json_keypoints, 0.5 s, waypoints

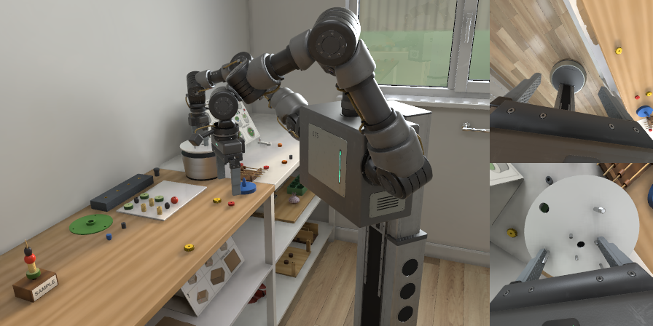R 312 -796 156, 0 0 -100, -23 97 0, 96. L 455 56 300, 0 0 -100, 0 -100 0, 110. Base. Camera 770 1078 743, -31 -88 -34, -94 35 -4
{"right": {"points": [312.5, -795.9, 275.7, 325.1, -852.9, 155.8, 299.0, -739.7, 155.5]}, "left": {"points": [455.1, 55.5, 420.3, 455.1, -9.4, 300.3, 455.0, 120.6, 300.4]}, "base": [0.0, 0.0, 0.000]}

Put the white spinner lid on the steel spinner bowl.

{"right": {"points": [311.8, -796.3, 273.0, 323.8, -848.5, 153.1, 299.8, -744.7, 152.9]}, "left": {"points": [453.9, 55.1, 420.9, 454.0, -9.9, 300.9, 453.8, 120.1, 300.9]}, "base": [0.0, 0.0, -0.001]}
